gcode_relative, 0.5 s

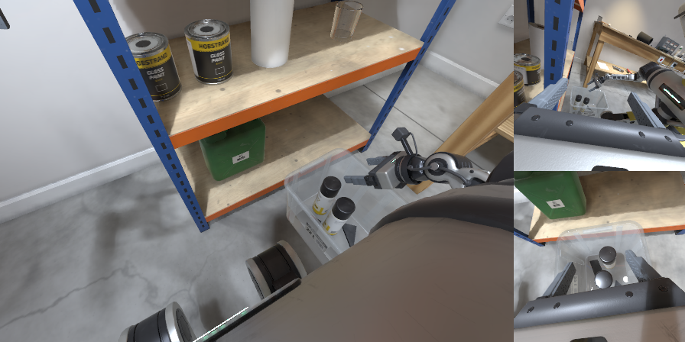R 291 -476 361, 66 10 -75, 15 -99 0, 92. L 427 92 787, -20 -97 -15, -97 17 14, 110. Camera 104 -35 879, 51 -28 -81, -49 -87 0

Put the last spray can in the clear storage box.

M2
